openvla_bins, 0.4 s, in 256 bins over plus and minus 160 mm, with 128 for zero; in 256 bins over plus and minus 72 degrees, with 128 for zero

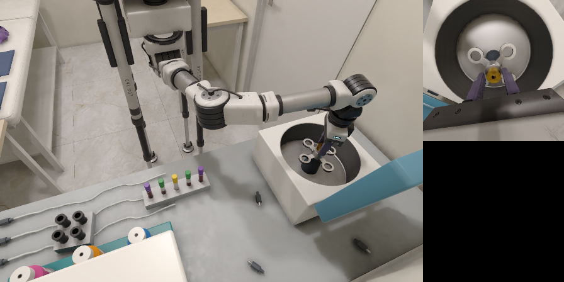R 358 18 764, -3 64 77, 31 -73 61, 37. Base. Camera 775, 3 -64 -77

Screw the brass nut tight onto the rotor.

128 128 128 128 128 128 42 128 128 128
